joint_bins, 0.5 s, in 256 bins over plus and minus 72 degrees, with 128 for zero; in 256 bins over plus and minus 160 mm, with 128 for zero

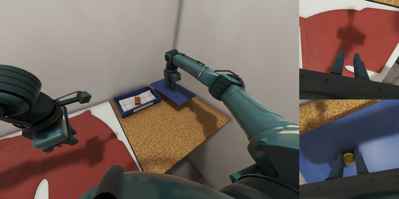R joints 81 32 -69 52 64 -99 -85, 617 -338 899, 2 -17 -99, -98 -19 1, 25. L joints 112 47 -95 136 -84 90 13, 338 158 980, 21 6 -98, -94 -27 -22, 22. Torso joints 333. Base. Head -17 40. Camera 111 -25 1271, 73 -22 -64, -29 -96 0

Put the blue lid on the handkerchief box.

128 124 124 145 132 132 97 27 128 128 128 128 128 128 128 51 127 128 128 128 128 128
